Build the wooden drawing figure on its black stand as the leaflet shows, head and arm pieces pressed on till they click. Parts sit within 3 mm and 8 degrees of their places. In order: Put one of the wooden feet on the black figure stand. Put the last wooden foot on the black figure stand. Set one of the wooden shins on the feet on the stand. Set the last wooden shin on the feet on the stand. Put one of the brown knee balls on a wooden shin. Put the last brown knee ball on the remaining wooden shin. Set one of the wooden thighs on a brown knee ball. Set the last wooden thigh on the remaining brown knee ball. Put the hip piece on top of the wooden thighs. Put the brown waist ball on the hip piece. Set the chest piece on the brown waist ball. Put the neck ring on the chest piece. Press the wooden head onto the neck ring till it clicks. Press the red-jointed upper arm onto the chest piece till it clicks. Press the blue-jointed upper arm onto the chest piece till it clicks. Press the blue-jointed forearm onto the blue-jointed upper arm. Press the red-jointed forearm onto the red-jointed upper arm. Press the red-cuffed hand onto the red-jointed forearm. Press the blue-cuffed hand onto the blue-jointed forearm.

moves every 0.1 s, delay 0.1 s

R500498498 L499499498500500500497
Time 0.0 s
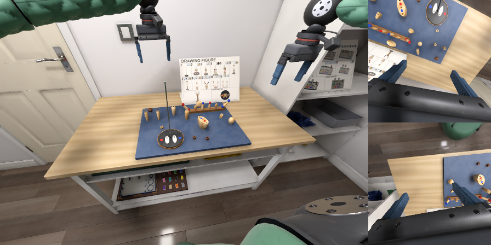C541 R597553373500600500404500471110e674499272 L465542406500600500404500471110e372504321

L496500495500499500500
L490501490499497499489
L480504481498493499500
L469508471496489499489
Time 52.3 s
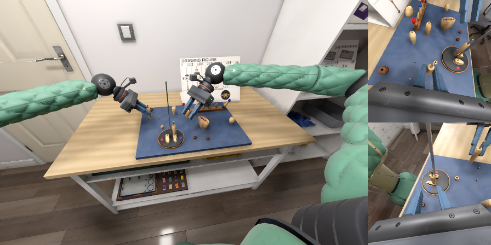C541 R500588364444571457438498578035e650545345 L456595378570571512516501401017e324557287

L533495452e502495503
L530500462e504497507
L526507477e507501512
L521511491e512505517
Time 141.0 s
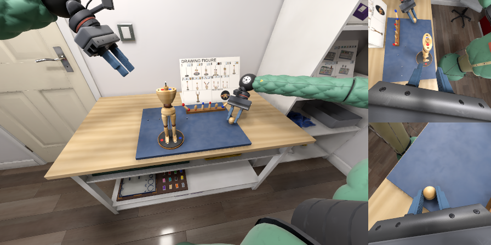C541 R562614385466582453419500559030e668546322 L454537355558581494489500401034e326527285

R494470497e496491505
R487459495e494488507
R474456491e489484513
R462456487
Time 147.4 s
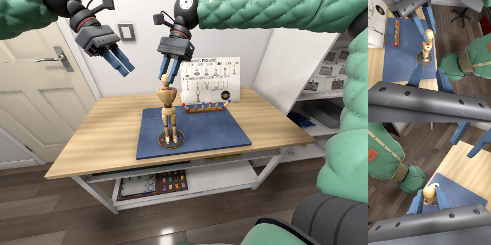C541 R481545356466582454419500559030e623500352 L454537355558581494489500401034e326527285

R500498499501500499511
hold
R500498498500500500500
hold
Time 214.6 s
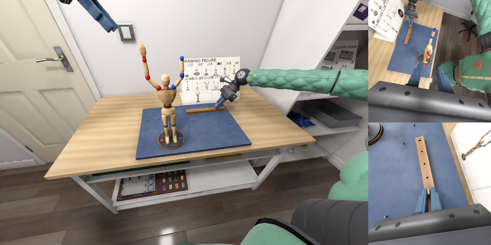C541 R547612419443582492486500599008e661542331 L452509352557582505516495401035e328512279

hold
hold
hold
Re495496506
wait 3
R500491499
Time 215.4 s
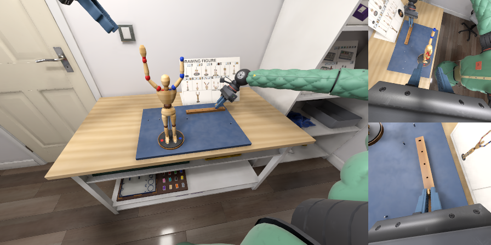C541 R547612419443582492486500599008e661541331 L452509352557582505516495401035e327512279

R500481499
R498465496
R494453491e499489499
R486448481e499486498
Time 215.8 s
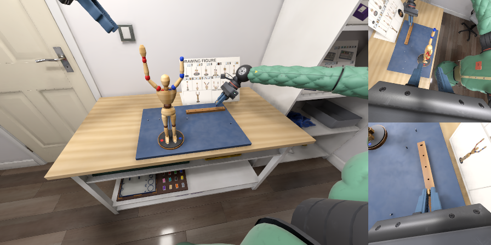C541 R547605419443582492486500599008e662540329 L452509352557582505516495401035e327512279

R478448472e499486498
R474449467e498486499
R474449466e497485500
R474450465500499501500e495485502
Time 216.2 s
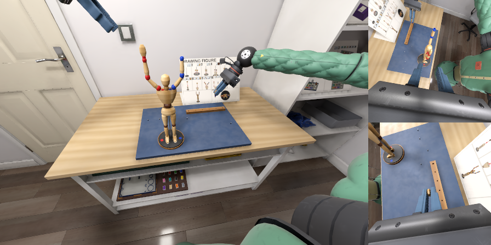C541 R539582408444582493486499599008e663534327 L452509352557582505516495401035e327512279

R474451466
R474450465
R474450465
R473450466e489476506
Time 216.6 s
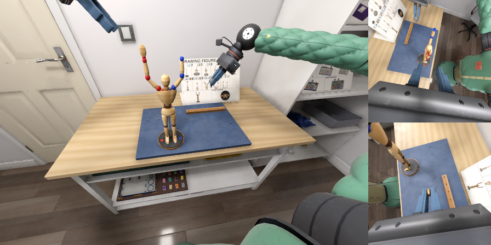C541 R528561394443582492485499599008e662528326 L452509353557582505516495401035e327512280

R473449465e488473505
R473449465e486472506
R474450465e485473506
R474449465e483471506
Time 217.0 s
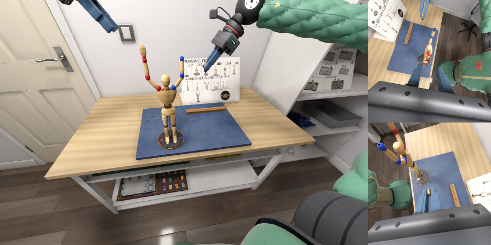C541 R516540379443582492485499599008e658517327 L452509353557582505516495401035e328512280

R474451466e482471506
R473459469500499501500e481472506
R473469472e481475507
R475487480e483483509
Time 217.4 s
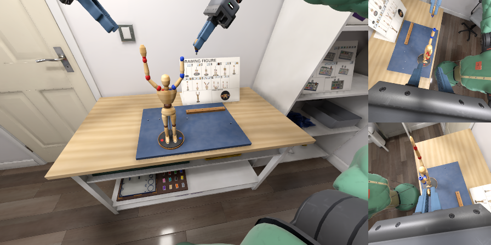C541 R505520365443582492485499599008e652504328 L452509353557582505516495401035e328512280

R478503489e485489510
R484509495e488495510
R490508497
R496504497
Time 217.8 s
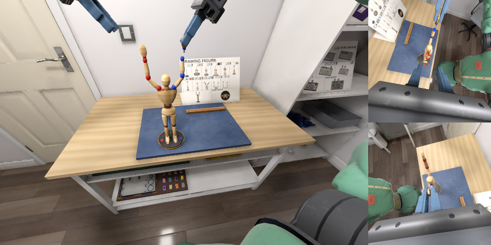C541 R496519360443582492484499599008e646498330 L452509353557582505516495401035e328512280

R498500498
hold
hold
hold
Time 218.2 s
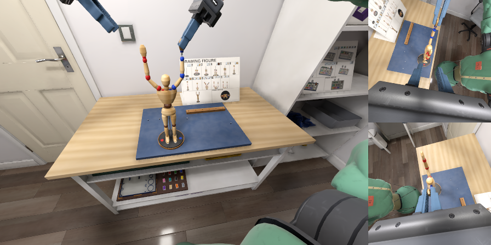C541 R495520359443581492485499599008e646498331 L452509353557582505516495401035e328512280

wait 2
R500498498501501499500
R500498498502501498500
R500498498503501498500
R500500498
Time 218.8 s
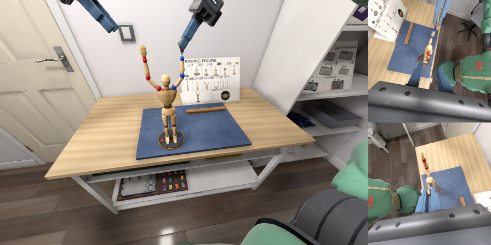C541 R495520359444582493485498599008e646498331 L452509353557582505516495401035e328512280

R500502498
R499503499
R499503499
R500503499
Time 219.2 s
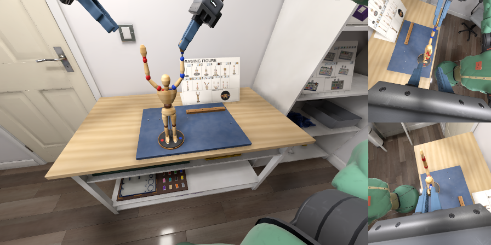C541 R495521359444583495486496599008e646498331 L452509353557582505516495401035e328512280

R500502499
hold
R499500498
R499499498
